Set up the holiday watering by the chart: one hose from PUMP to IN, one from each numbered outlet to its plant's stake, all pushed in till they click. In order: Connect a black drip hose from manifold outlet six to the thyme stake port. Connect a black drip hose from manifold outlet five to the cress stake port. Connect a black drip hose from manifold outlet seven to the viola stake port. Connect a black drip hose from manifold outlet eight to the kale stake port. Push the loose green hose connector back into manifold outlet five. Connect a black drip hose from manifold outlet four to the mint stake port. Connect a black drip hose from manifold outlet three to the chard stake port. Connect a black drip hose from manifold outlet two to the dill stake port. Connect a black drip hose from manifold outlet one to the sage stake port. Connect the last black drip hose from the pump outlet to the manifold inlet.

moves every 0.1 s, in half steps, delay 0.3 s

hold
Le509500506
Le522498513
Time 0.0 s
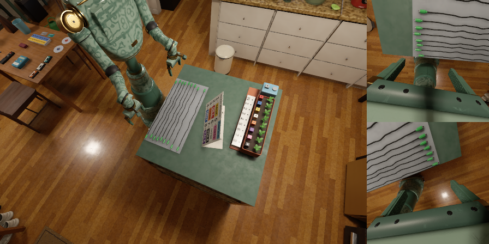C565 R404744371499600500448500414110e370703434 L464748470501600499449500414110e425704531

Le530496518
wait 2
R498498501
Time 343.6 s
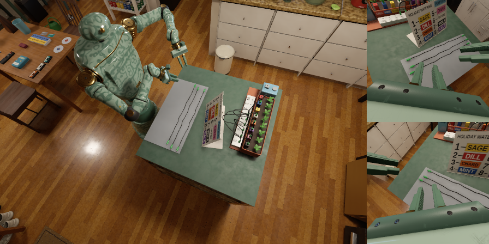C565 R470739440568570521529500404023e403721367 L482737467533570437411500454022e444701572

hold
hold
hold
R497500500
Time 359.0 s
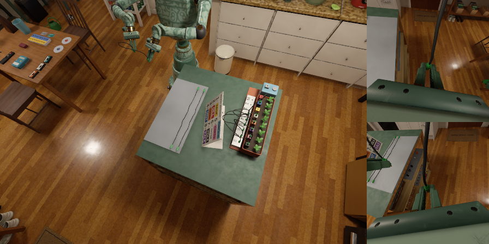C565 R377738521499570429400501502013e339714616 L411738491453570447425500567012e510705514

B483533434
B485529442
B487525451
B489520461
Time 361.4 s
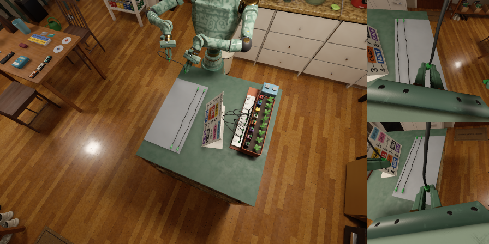C565 R449739488497570429400500504013e416714589 L482738457451570448427500568012e581705477

B495563557
B495560555
B496557553
B497554550
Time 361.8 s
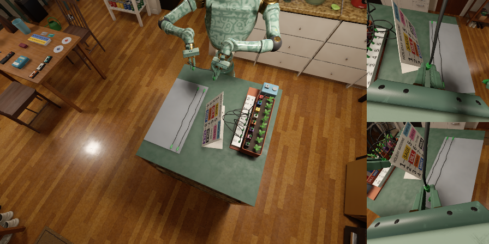C565 R499738460511571430401500485013e444714556 L538738437462570440415500553012e625705475

B497551546
B497546542
B498541538
B499536533
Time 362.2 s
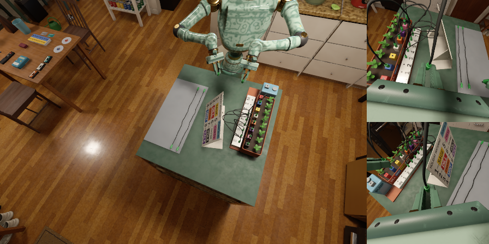C565 R537738447520570432404500472013e473714531 L578738429471570435409500541012e665705480

B499530527
B499523521
B499517515
B499511510
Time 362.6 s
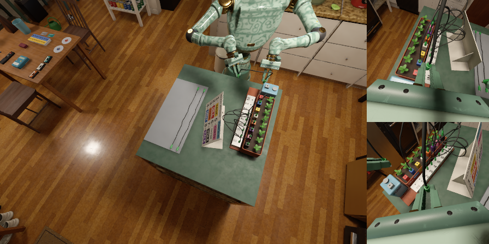C565 R570738440528570435408500461013e496714517 L613738427478570432405500530012e693705487

hold
hold
hold
hold
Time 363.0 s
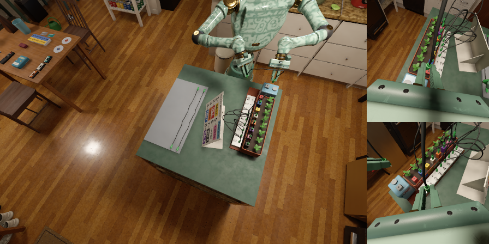C565 R585738438531570436410500456013e507714511 L628738427482570431403500525012e705705491

hold
hold
hold
hold
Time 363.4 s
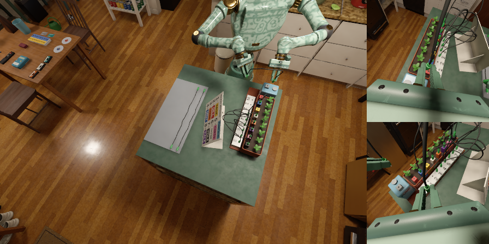C565 R584738438531570436410500456013e507714511 L628738427482570431403500525012e705705491

hold
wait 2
R510512500 L498500511
R520526497 L496502525500498500500
R537548493500498500500 L492508540
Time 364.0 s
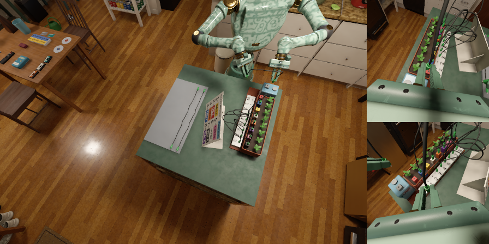C565 R584738438531570436410500456013e507714511 L628738427482570431403500525012e705705491

R547562486 L490514547502496499500
R545572474500498500500 L488526534
R536574461 L487538512
R520572446 L486552488500498500500
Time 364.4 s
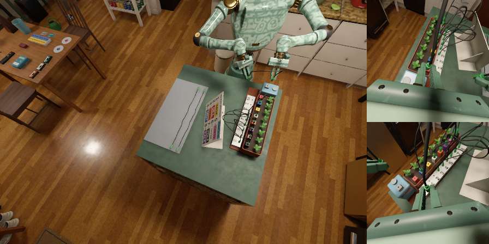C565 R588744437531571437410500456013e510717509 L627739432482570431403500524012e705706492

R508570437497500500500 L488558474
R503568433 L486560468
R502568432 L488558467
R502564432 L489556468e477520502
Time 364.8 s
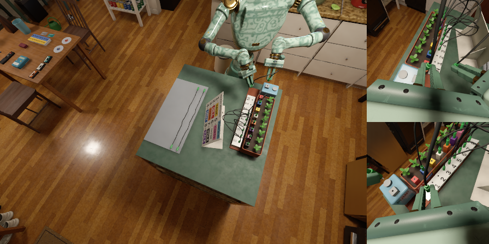C565 R596760429532571437411500455013e520726506 L624747435484571431403500522012e703711492

R501562434 L490554470e477516502
R502554442 L491546474
R499544451 L493536480
R499528468 L496522488
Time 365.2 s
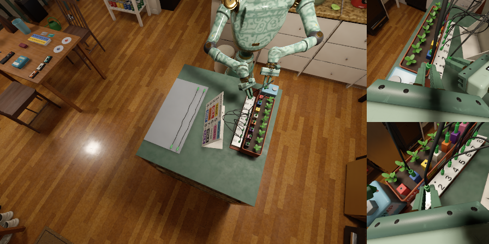C565 R596773416532571437411500455013e530730502 L622758429485571431402500522012e697716492

R500514483 L498510494
R500506493 L499504498
R499502496 L500502500
hold
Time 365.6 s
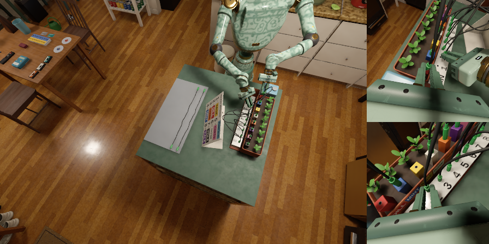C565 R596785405532571437411501455013e540731498 L620768423484571431402500522012e693719493

L500500500
hold
hold
hold
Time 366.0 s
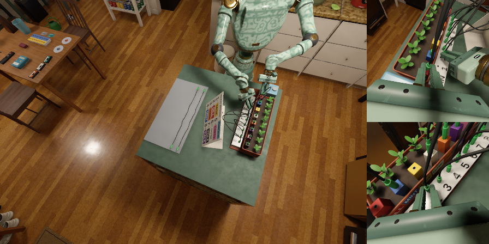C565 R596786403532571437411500455013e541731498 L620769423484571431403500522012e693720493

hold
hold
hold
hold
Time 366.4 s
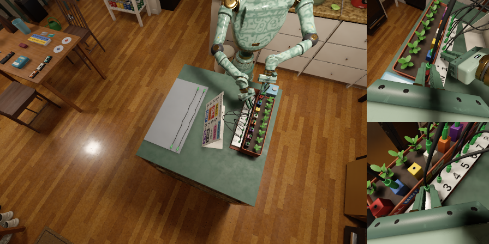C565 R596786403532571437411500455013e541731498 L620769423484571431403500522012e693720493

L500500500
L502504499
L503508500
L501510502
L501512502
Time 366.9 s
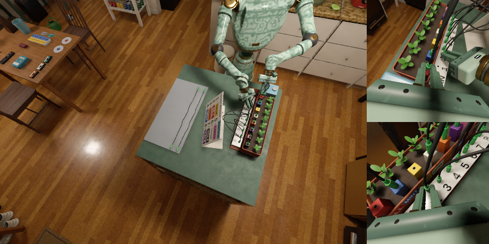C565 R596786403532571437411500455013e541731498 L620769422484571431403500522012e693720493

L498512501
L498510501
L501510502
L501510502
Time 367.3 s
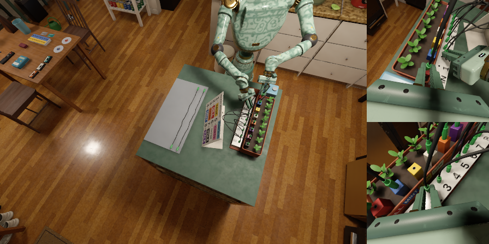C565 R596786403532571437411500455013e541731498 L620771422484571431403500522012e692721493

L501514502
L501516502
L501520502
L501522502
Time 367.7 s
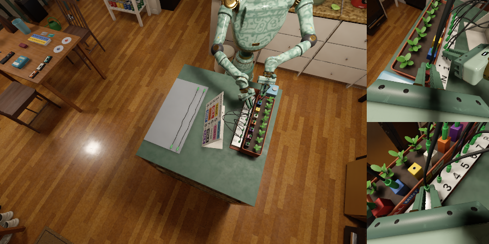C565 R596785403532571437411500455013e541731498 L620773422484570430403500522012e692722494

L501526502
L501530502
L501526502
L500502500504500499500
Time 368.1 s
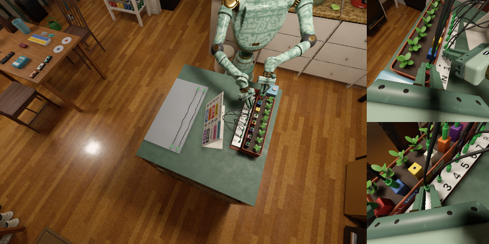C565 R596785404532571437411500455013e541731498 L620774423484569429403500522012e692723494

hold
hold
hold
hold
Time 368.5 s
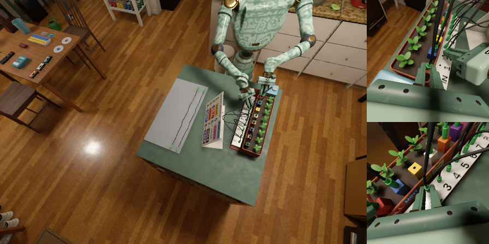C565 R596786403532571437411500455013e541731498 L620775422484570430403500522012e692724494

hold
R500502500 L501502502
R500506503 L501502502503500500500
R501510504
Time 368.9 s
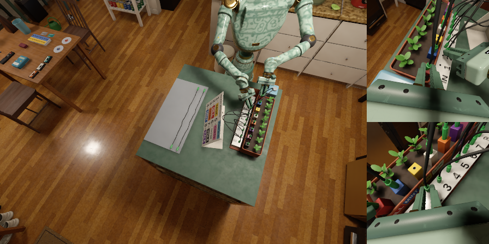C565 R596785403532571437411500455013e541731498 L620775422484570430403500522012e692723494

R501510504
R502510503
R501512502
R501512502
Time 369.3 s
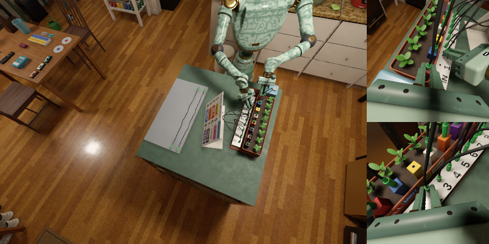C565 R596787404532571437411500455013e541732498 L620775422484570431403500522012e692723494

R501510502
R500512503
R500514503
R500516503
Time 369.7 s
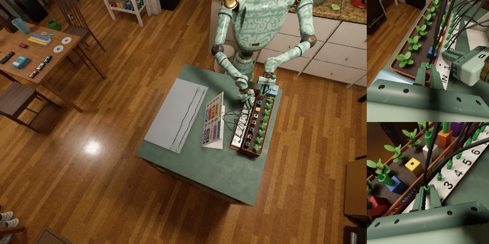C565 R596789404532570437411500455013e542733498 L620775422484570431403500522012e692723494

R500520503
R500522503
R500526503
R500530503
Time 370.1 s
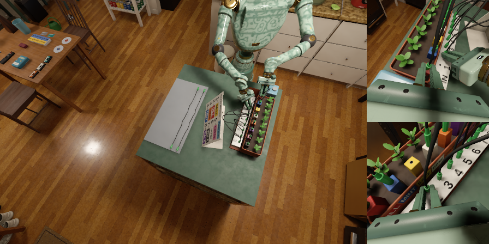C565 R596790404533570436411500455013e543733499 L620775422484570431403500522012e692723494

R500500500500500500500 L500500500500500500500
R498500501503500500500
hold
R501502502501500502500 L502500499
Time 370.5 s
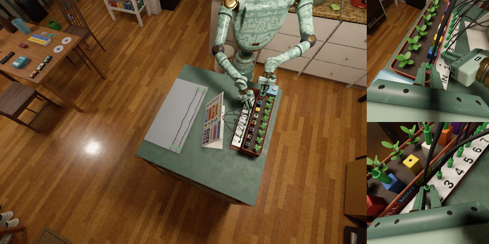C565 R596792404533569436411500455013e543734499 L620775422484570430403500522012e692723494

hold
hold
R500502503502500499510 L502500499500500500510
R500502503503500500500
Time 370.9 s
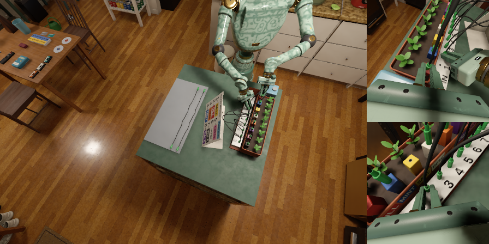C565 R597792404532570436411500455013e543734499 L620775422484570430403500522012e692723494

R500500503
hold
hold
hold
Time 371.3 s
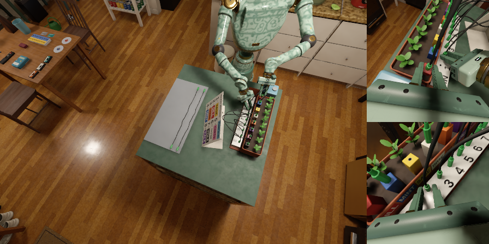C565 R596792404532570437411500455023e543734499 L621775422484570430403500522022e692723494

hold
R498494501 L500496503
R496488505 L499492506
R495474511 L502482509
R495458516 L504472512
R493436515 L503462515
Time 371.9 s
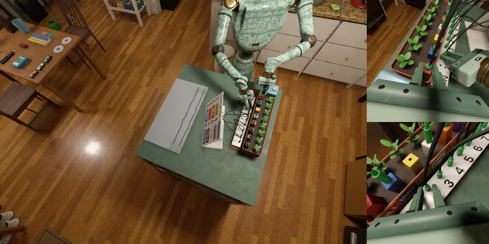C565 R596792404532571437411500455023e543734499 L621774422484570431403500522022e692723494

R494420512 L502452513
R495406511 L503438508
R494398512 L502428506e511462487
R493394515 L502424509
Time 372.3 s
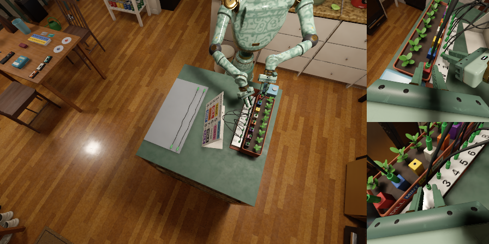C565 R595783407532571437411500455023e537732500 L621769425484570430403500522022e695722494

R492394516 L504422512
R492396516e473448490 L505424516
R493402518 L503428518
R493420515501498502500 L503442515
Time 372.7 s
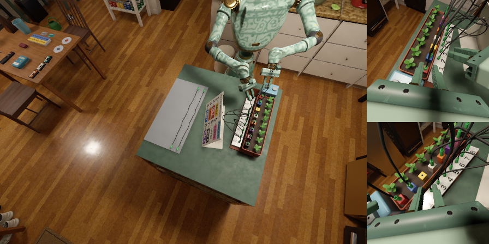C565 R594762409532570437411500455023e529725499 L621755426484570430403500522022e697715492

R495442511 L504460512
R499466506 L502476506
hold
R500496500
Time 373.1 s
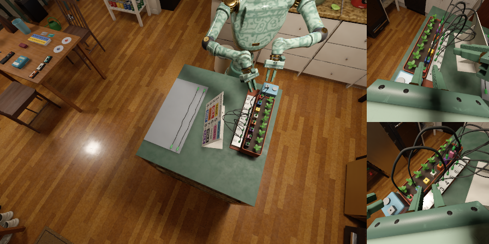C565 R592742413532570437411500455023e524715498 L622740430484570430403500523022e700708491

hold
hold
B500498498
B500494494
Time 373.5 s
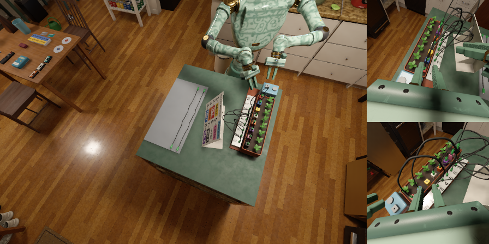C565 R592738413532571437411500454023e523713497 L622737431484570431403500522022e700707490

B500489489
B500483484
B499477478
B499472472
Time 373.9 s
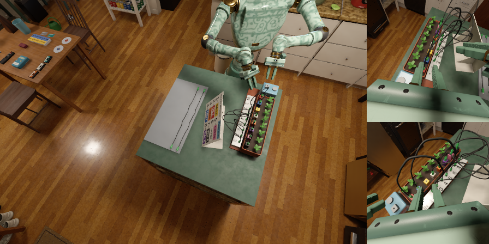C565 R590738413532571437411500455023e522713498 L621737430483570431403499523022e698707490

B499467467
B499461462
B499457458
B498453454
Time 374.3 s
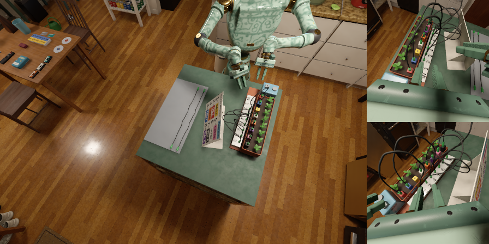C565 R571738416528571435408500461023e508713505 L602738431479570432404500529022e684707485

B497450451
B497447448
B498444445
B498442444
